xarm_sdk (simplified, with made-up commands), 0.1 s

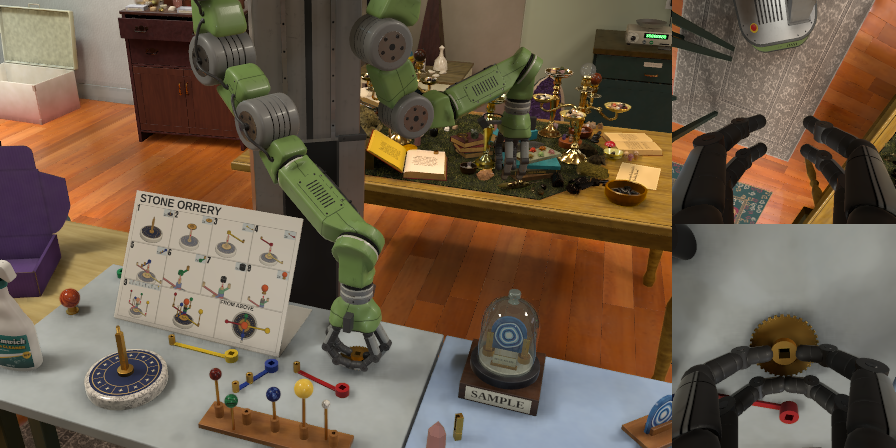R 442 -8 7, 4 -3 -100, 53 85 0, 20, tips 18 -17 130, 18 19 130, -18 6 129, -18 -6 129. L 23 480 194, 0 0 -100, -98 18 0, 40, tips 18 28 147, 18 -28 147, -18 -28 147, -18 28 146. Base. Camera 1447 -259 847, -87 19 -46, 21 98 0
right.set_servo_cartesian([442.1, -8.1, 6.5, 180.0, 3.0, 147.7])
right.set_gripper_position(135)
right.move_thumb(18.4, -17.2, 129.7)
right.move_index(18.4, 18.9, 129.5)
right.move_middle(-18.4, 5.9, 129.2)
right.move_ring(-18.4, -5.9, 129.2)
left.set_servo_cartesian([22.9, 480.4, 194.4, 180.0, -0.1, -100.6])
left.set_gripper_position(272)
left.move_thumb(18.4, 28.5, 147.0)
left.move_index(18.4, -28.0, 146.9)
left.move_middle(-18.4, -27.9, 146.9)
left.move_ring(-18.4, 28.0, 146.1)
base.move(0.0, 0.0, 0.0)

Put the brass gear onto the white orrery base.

right.set_servo_cartesian([442.7, -10.5, 21.4, 180.0, 3.0, 145.9])
right.set_gripper_position(34)
right.move_thumb(18.4, -6.5, 124.2)
right.move_index(18.4, 2.0, 121.1)
right.move_middle(-18.4, -9.1, 120.0)
right.move_ring(-18.4, 9.1, 119.9)
left.set_servo_cartesian([22.7, 480.3, 194.3, 180.1, -0.1, -100.6])
left.move_index(18.4, -28.5, 146.2)
left.move_middle(-18.4, -28.5, 146.2)
left.move_ring(-18.4, 28.3, 146.2)
